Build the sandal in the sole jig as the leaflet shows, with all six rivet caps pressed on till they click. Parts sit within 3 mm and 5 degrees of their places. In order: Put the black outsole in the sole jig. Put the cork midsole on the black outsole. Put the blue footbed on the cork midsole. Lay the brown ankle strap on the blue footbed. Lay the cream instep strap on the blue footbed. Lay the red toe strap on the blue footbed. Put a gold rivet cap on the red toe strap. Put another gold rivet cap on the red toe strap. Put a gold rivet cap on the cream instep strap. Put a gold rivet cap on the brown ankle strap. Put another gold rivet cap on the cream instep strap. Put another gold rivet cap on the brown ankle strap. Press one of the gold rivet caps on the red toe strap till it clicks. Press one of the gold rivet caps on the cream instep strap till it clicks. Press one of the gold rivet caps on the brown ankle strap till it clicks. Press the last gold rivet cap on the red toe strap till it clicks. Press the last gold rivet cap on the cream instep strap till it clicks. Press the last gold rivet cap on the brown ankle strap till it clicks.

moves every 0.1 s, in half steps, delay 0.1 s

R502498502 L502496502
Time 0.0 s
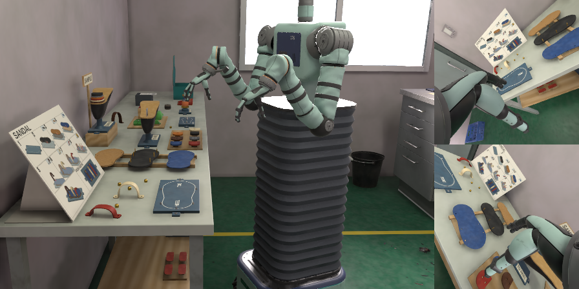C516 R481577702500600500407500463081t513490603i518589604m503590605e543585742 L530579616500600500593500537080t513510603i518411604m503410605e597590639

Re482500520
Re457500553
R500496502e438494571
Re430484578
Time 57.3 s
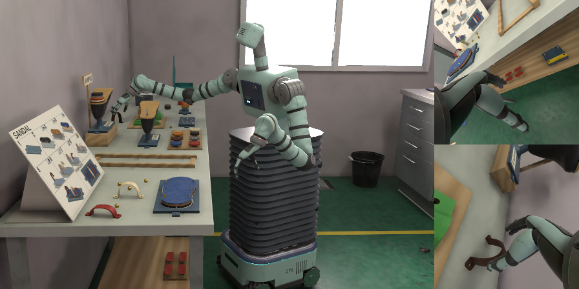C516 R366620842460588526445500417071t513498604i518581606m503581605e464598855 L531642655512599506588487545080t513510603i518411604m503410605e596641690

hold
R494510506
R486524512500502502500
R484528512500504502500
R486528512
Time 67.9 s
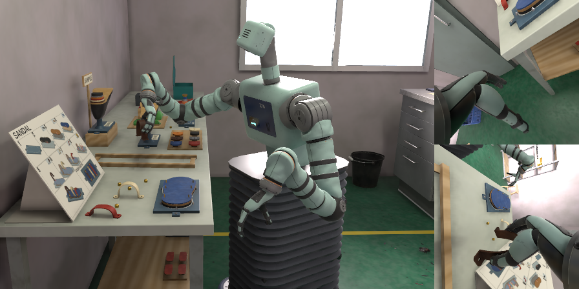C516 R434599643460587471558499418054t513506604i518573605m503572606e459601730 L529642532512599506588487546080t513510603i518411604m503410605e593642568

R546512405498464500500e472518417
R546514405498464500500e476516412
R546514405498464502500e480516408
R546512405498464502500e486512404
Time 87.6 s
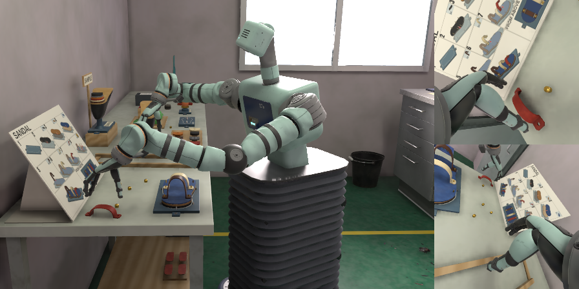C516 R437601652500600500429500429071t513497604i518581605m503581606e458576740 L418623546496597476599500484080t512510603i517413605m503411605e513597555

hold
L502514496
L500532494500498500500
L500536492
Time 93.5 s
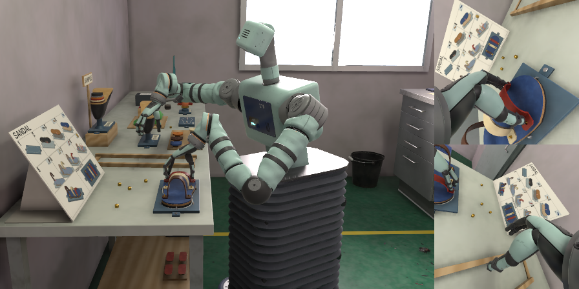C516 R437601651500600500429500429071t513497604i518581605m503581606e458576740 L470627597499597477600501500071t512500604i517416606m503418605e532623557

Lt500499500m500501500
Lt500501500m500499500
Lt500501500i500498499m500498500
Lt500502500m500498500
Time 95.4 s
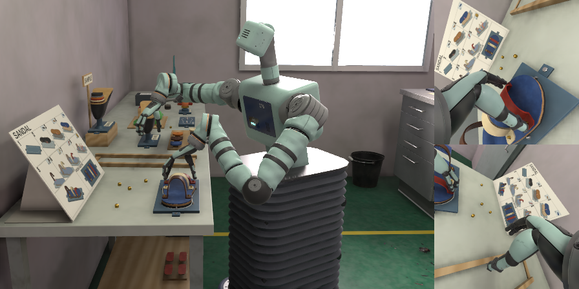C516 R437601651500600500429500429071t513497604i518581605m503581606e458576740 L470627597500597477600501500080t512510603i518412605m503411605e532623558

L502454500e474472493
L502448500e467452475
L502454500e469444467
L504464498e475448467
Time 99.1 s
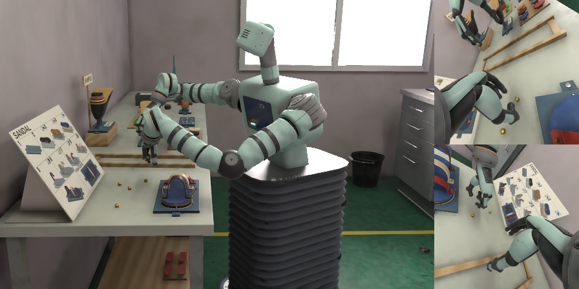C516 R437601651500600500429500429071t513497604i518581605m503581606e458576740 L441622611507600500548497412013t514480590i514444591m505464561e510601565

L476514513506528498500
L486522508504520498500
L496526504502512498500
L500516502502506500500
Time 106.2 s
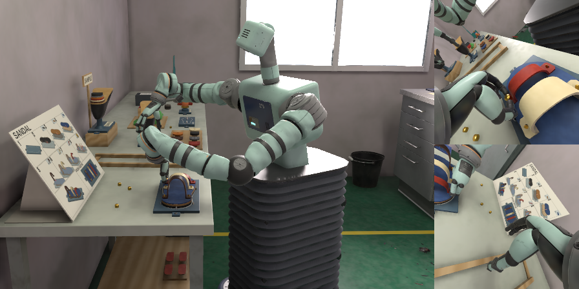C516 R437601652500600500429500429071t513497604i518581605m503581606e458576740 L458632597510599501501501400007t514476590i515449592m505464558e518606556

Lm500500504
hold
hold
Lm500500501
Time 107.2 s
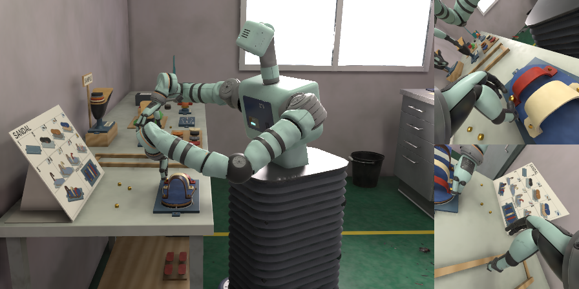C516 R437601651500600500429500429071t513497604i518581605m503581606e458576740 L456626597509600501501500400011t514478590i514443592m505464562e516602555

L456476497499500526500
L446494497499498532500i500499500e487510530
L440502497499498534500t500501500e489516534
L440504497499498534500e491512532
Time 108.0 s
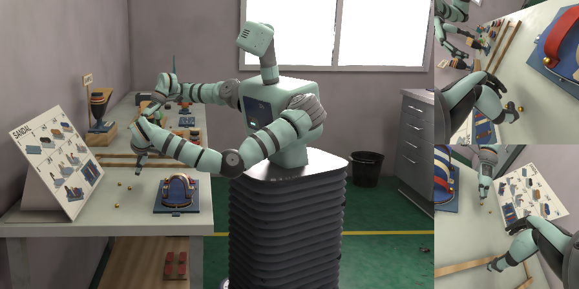C516 R437601652500600500429500429071t513497604i518581605m503581606e458576740 L431626596468595499504500400013t514479590i514442592m505464562e512603563

L492516498500500506500e498498502
hold
hold
L504498500
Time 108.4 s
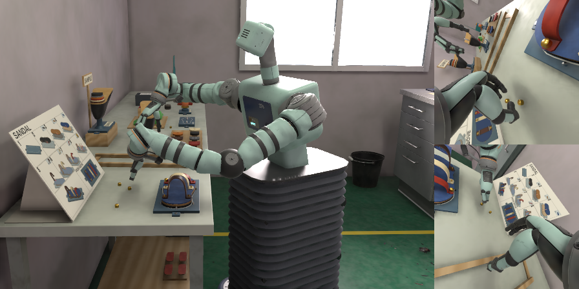C516 R437601652500600500429500429071t513497604i518581605m503581606e458576740 L429628596466594499503500400013t514479590i514442592m505464562e512603563

hold
hold
hold
L496512500
L490528500
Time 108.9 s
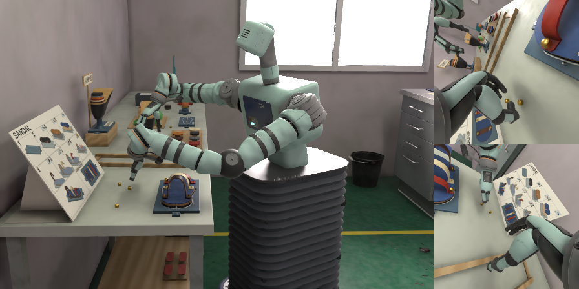C516 R437601651500600500429500429071t513497604i518581605m503581606e458576740 L429630596466594499504500400013t514479590i514442592m505464562e512603564

L490532498500498500500
L490530498
L492526500
L494522498498500500500
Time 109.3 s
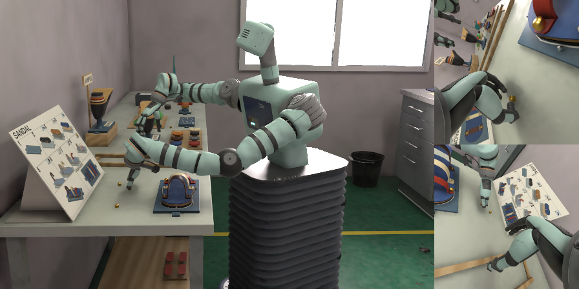C516 R437601652500600500429500429071t513497604i518581605m503581606e458576740 L426638596466594499504500400013t514479590i514442592m505464562e511604567

L498510500
L502500500
hold
Lt500497500i500502501
Lt500495500i500504501
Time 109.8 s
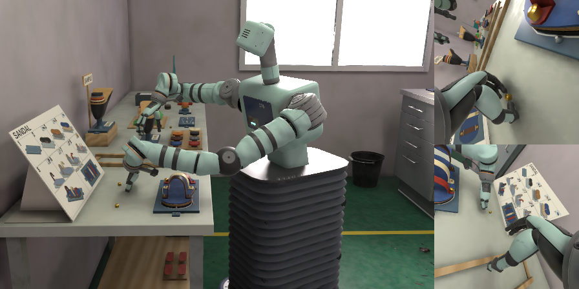C516 R437601652500600500429500429071t513497604i518581605m503581606e458576740 L425639596466594498504500400013t514479590i514443591m505464562e510603568

hold
Li500504500
Lt500498500i500505500
hold
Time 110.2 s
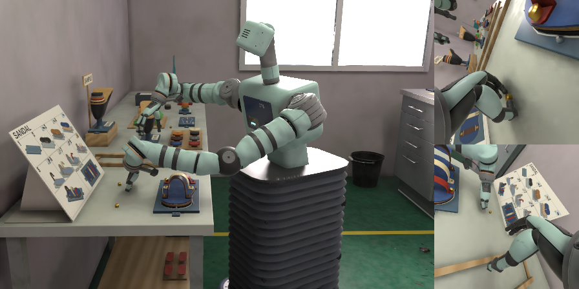C516 R437601652500600500429500429071t513497604i518581605m503581606e458576740 L425639596466594498504500400006t514474590i515447591m505464562e510603568

Lt500498500i500504501
Li500504501
Lt500501500i500500501
Lt500500499i500501499m500500499
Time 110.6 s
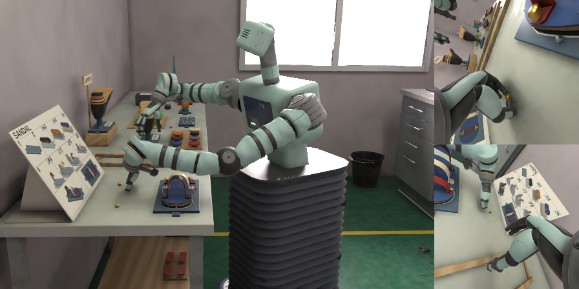C516 R437601652500600500429500429071t513497604i518581605m503581606e458576740 L425639596466594498504500400003t514473591i515451591m505464562e510603568

Lm500500498
Lt501498499i501502500m500500497
L504496498
L504490498m500500498
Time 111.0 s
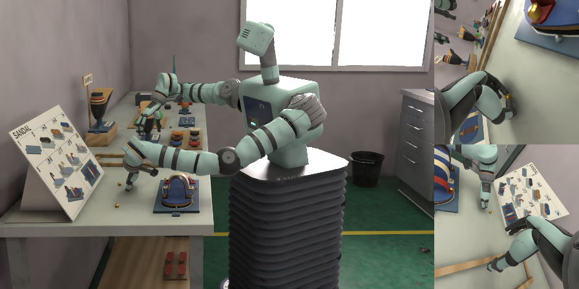C516 R437601652500600500429500429071t513497604i518581605m503581606e458576740 L425639596466594498504500400003t514473590i516451591m505464560e510603568

L504478498i500502500m500500498
L504462500t500498500
L504450500
L504450500i500502499
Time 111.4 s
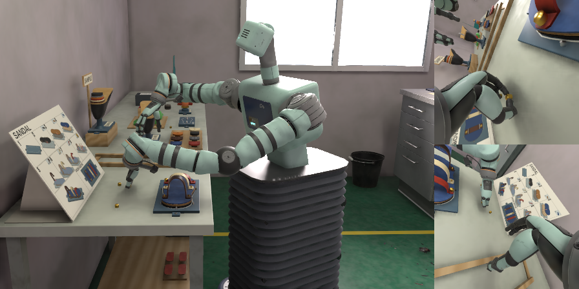C516 R437601651500600500429500429071t513497604i518581605m503581606e458576740 L425634596466594498504500400003t515473590i516451591m505464558e510601567

L504456500
L504474498
hold
L504496500
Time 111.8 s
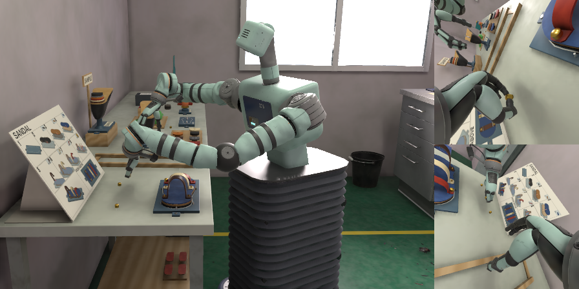C516 R437601652500600500429500429071t513497604i518581605m503581606e458576740 L425627595466594498504499400003t515473590i515451591m505464557e509599566

hold
hold
L506476500
L512452500
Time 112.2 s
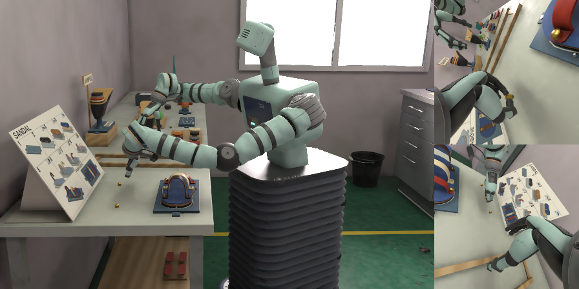C516 R437601652500600500429500429071t513497604i518581605m503581606e458576740 L425625596466594498504500400003t515473590i515451591m505464557e509599565

L534438499500502500500
L558436501
L582456502502502500500
L600482502
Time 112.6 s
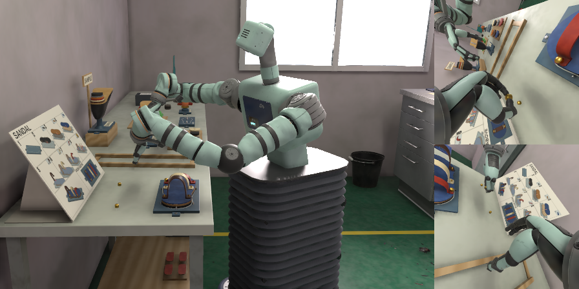C516 R437601652500600500429500429071t513497604i518581605m503581606e458576740 L437613596465594498504500400003t515473590i515451591m505464557e514601557

L608494502
L608498502500502498500
L608500502
L608500504502502498500e561526461
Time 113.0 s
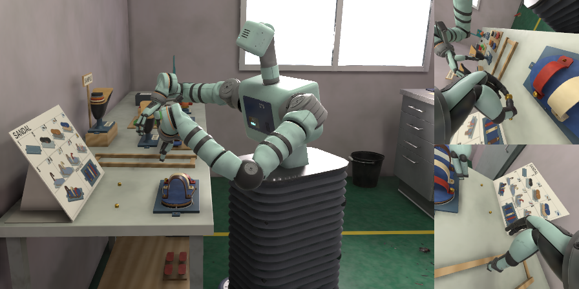C516 R437601651500600500429500429071t513497604i518581605m503581606e458576740 L460613596465594498503499400003t515473590i515451591m505464557e528608545

L606506504502504498500e563528467
L598516502e563528473
L564540501e556538493
L526562499e542546515
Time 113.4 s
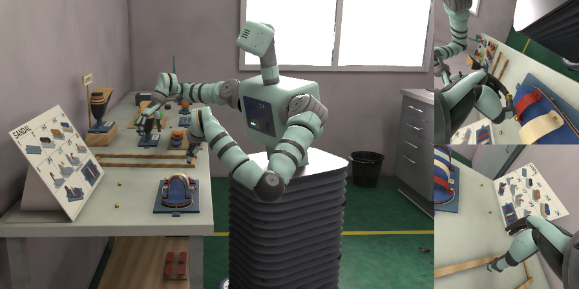C516 R437601651500600500429500429071t513497604i518581605m503581606e458576740 L479618597465594499502500400003t515473590i515451591m505464557e542615540

L508558502e530542521
L504542502
L502522500500502500500
hold
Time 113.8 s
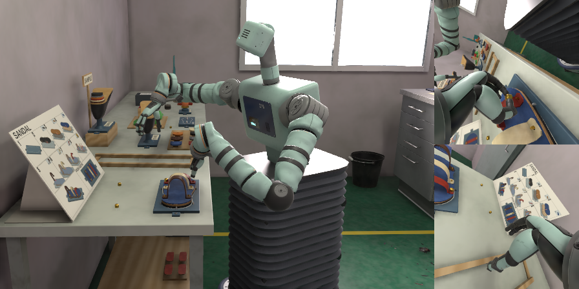C516 R437601651500600500429500429071t513497604i518581605m503581606e458576740 L480628597466594500501500400003t515473590i515451591m505464557e547622543

hold
hold
hold
L502504500
L502510500
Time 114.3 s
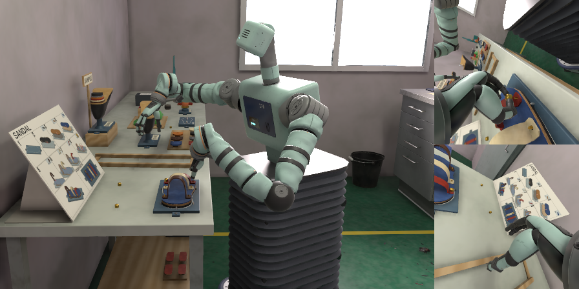C516 R437601651500600500429500429071t513497604i518581605m503581606e458576740 L480629597466594500501500400003t515473590i515451591m505464557e547622544

L502510500500498500500
L502510500
L502506500
hold
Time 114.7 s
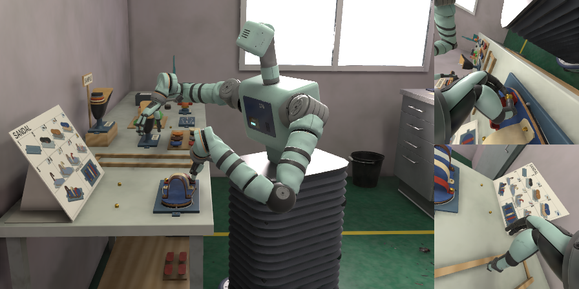C516 R437601651500600500429500429071t513497604i518581605m503581606e458576740 L480631597466594499501500400003t515473590i515451591m505464557e548624545

Lt500499500i500501500
Lt500501500i500499500
Lt500502500i500498500
Lt500502500i500498500
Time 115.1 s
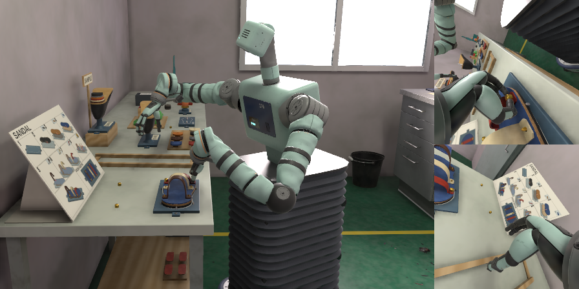C516 R437601651500600500429500429071t513497604i518581605m503581606e458576740 L480631597466594499501500400004t515474590i515450592m505464557e548624545

Lt500503500i500497500
Lt500504500i499495500m500500501
Lt500502500i499495500m500500503
Lm500500504
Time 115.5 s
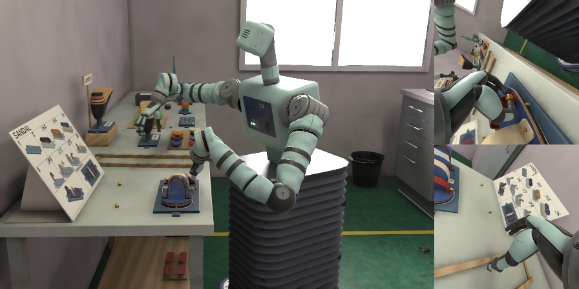C516 R437601651500600500429500429071t513497604i518581605m503581606e458576740 L480631597466594499501500400010t514477590i515445592m505464559e548624545

hold
hold
Lm500500501
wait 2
L510478500
L516456498
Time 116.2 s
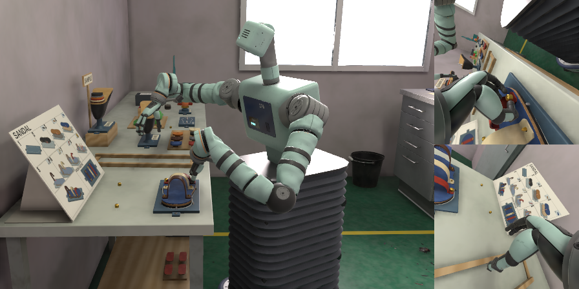C516 R437601651500600500429500429071t513497604i518581605m503581606e458576740 L480630597466594500501500400011t514477590i514444592m505464562e548623544

L508440488e479464476
L494434478t500502500i500498500
L471434463
L449438447500496500500i500499500
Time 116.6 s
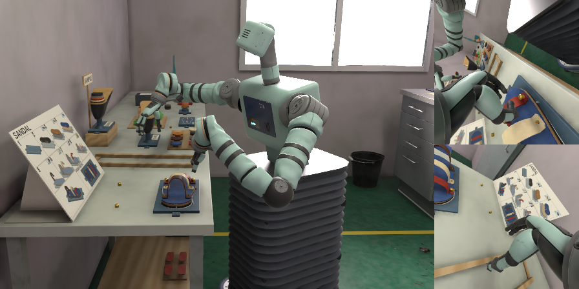C516 R437601651500600500429500429071t513497604i518581605m503581606e458576740 L478616592466594499501500400013t514478590i514442592m505464562e543613537

L431456441500488500500e462462495
L421478440500482500500e462478509
L417492442500478500500e462484515
L413498444498476502500e460486521
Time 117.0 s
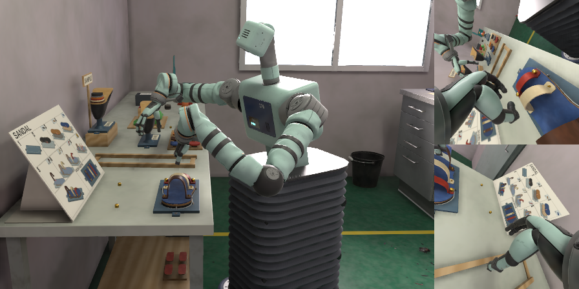C516 R437601651500600500429500429071t513497604i518581605m503581606e458576740 L463610580467594497511500401013t514479590i514442592m505464562e534606538

L413508446498472502500e461490527
L415520448498470502500
L415534454498466502500
L419546460498464502500
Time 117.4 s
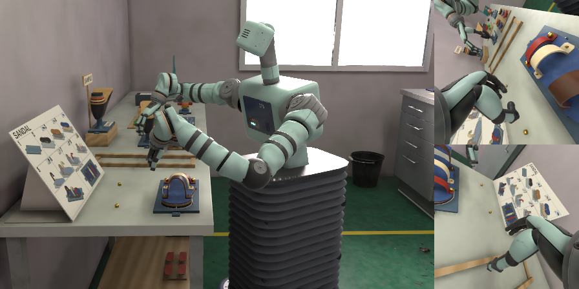C516 R437601651500600500429500429071t513497604i518581605m503581606e458576740 L444613568469594490531500405013t514479590i514442592m505464562e526603544

L429550464498468502500
L441550471498472504500
L460544481498482504500
L480536488498492502500
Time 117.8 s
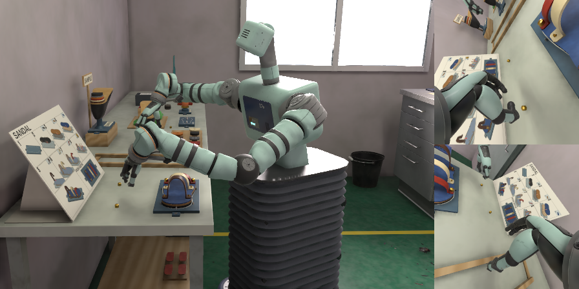C516 R437601651500600500429500429071t513497604i518581605m503581606e458576740 L428624561471594483551500414013t514479590i514442592m505464562e520603550

L494522494
hold
hold
hold
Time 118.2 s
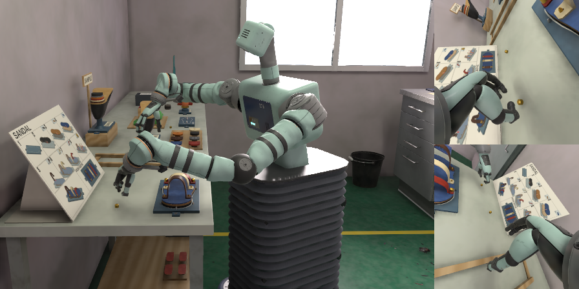C516 R437601651500600500429500429071t513497604i518581605m503581606e458576740 L426629560471594482553500415013t514479590i514442592m505464562e520604551

hold
L496514498
L490530496500498500500
L490532494
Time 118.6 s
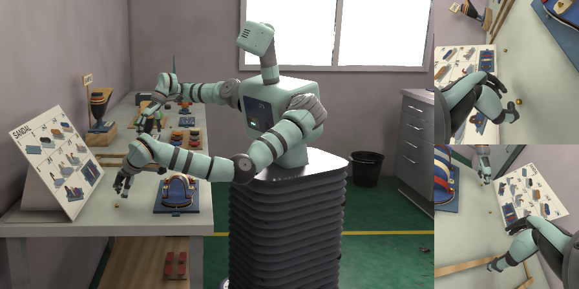C516 R437601651500600500429500429071t513497604i518581605m503581606e458576740 L425633559471594482554500416013t514479590i514442592m505464562e519604552

L494530494
L494526494
L496522494
L500510498
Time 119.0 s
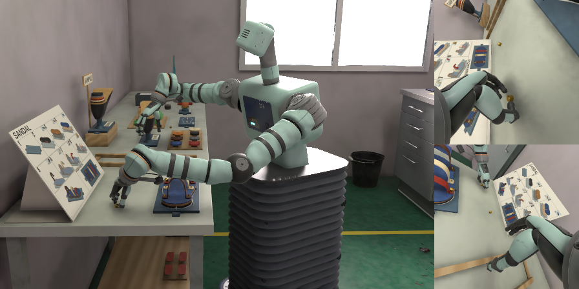C516 R437601651500600500429500429071t513497604i518581605m503581606e458576740 L423639558471594482554500416013t514479590i514442591m505464562e517604555

hold
hold
Lt500497500i500502500
Lt500495500i500504500
hold
